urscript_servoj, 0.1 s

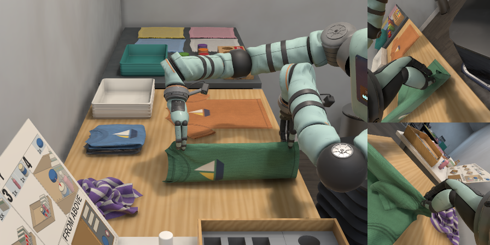R joints 71 46 -43 80 118 -79 -16, 592 -102 111, 3 10 -99, 24 97 10, 0, tips 16 35 103, 18 48 106, 6 46 105. L joints 79 29 -58 122 108 -99 35, 321 -43 109, 3 21 -98, 15 97 21, 0, tips 15 -38 102, 18 -49 106, 3 -43 103. Torso joints 191. Base. Camera 856 1001 662, -22 -89 -40, -97 24 0
servoj([1.2318, 0.8014, -0.7562, 1.3991, 2.0528, -1.3775, -0.2728]) # right
rq_move(255) # right
set_thumb([0.016, 0.035, 0.103]) # right
set_index([0.018, 0.048, 0.106]) # right
set_middle([0.006, 0.046, 0.105]) # right
servoj([1.3716, 0.5103, -1.0175, 2.1288, 1.8842, -1.7281, 0.6051]) # left
rq_move(255) # left
set_thumb([0.015, -0.038, 0.102]) # left
set_index([0.018, -0.049, 0.106]) # left
set_middle([0.003, -0.043, 0.103]) # left
set_torso([0.191])
set_base([0.000, 0.000, 0.0000])

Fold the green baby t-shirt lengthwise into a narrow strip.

servoj([1.1956, 0.8554, -0.7136, 1.4349, 2.1025, -1.3807, -0.3027]) # right
set_thumb([0.017, 0.064, 0.086]) # right
set_index([0.016, 0.024, 0.093]) # right
set_middle([0.004, 0.035, 0.099]) # right
servoj([1.4662, 0.4488, -1.0527, 2.0749, 1.9202, -1.7463, 0.6660]) # left
set_thumb([0.018, -0.066, 0.085]) # left
set_index([0.016, -0.025, 0.093]) # left
set_middle([0.004, -0.035, 0.099]) # left
